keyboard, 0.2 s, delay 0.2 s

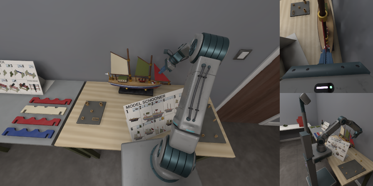R 157 553 657, -57 82 6, 10 0 100, 1. Base. Head -7 51. Camera 801, 0 78 63, 100 0 0

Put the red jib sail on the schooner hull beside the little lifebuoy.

> d1 r1 x1
